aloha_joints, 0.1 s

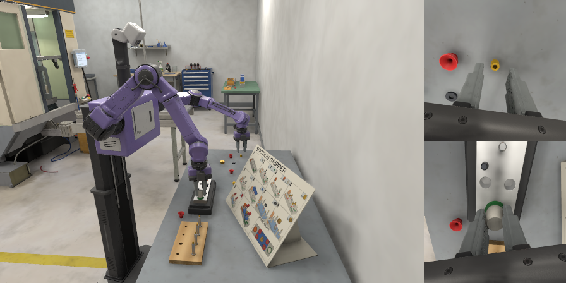R joints 138 -10 9 110 12 -31 82, 458 -158 86, 0 0 -100, 90 44 0, 24. L joints 84 66 76 77 -64 -84 -29, 526 469 47, 0 0 -100, 90 43 0, 34. Torso joints 821. Base. Camera 803 -1137 689, -26 90 -34, 96 27 -2
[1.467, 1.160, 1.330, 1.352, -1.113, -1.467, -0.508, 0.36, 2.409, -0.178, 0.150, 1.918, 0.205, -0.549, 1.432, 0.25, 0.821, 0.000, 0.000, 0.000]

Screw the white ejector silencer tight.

[1.467, 1.159, 1.330, 1.350, -1.113, -1.467, -0.509, 0.36, 2.408, -0.178, 0.150, 1.917, 0.207, -0.550, 1.436, 0.12, 0.821, 0.000, 0.000, 0.000]
